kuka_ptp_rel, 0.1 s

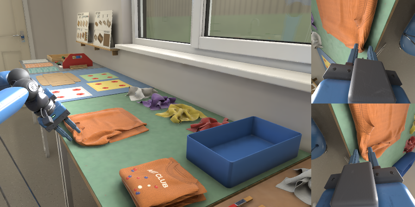R joints -42 -31 134 -24 -76 -47, 329 -106 817, 58 0 -82, 82 0 58, 30. L joints -42 -31 134 -24 -76 -48, 329 107 817, 58 0 -82, -82 0 -58, 30. Torso joints 633. Base. Camera 140 -965 1209, 51 80 -32, 84 -54 0

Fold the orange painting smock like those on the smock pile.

R: PTP_REL {A1 -0.88, A2 -0.39, A3 0.60, A4 -0.34, A5 -0.56, A6 0.70}
L: PTP_REL {A1 -0.66, A2 -0.38, A3 0.57, A4 -0.25, A5 -0.45, A6 0.52}
